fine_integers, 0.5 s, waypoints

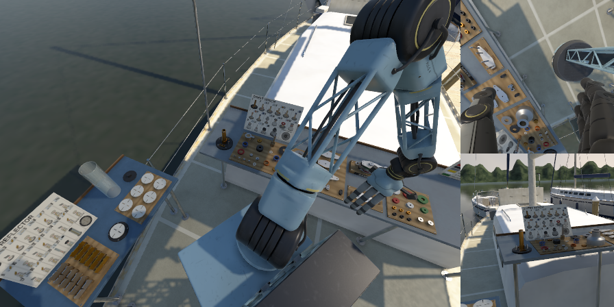R -39 -544 400, 0 0 -100, 0 100 0, 152, tips 0 -92 176, 30 90 178, 0 90 178, -30 90 178. Base. Camera 2 161 1170, 50 -34 -79, -56 -83 0
-3853,-54395,39996,0,-31415,-3,15230,0,-9233,17606,3034,9011,17824,0,9011,17824,-3034,9012,17824,0,0,0

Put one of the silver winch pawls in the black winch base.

-3853,-54395,39996,0,-31415,-3,15230,0,-9233,17606,3034,9011,17824,0,9011,17824,-3034,9012,17824,2463,-56,-515
